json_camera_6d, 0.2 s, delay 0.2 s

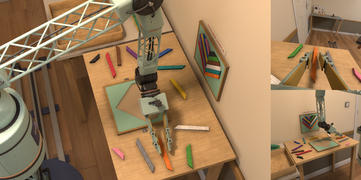R 127 260 1638, 23 97 1, -96 23 -13, 32. Camera 2343, -3 -58 -82
{"arm": {"position": [0.127, 0.260, 1.638], "rotation": [0.131, -0.018, -0.991, -0.964, 0.231, -0.132], "gripper": 0.032}}

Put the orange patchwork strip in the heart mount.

{"arm": {"position": [0.130, 0.270, 1.649], "rotation": [0.133, -0.021, -0.991, -0.962, 0.238, -0.134], "gripper": 0.032}}
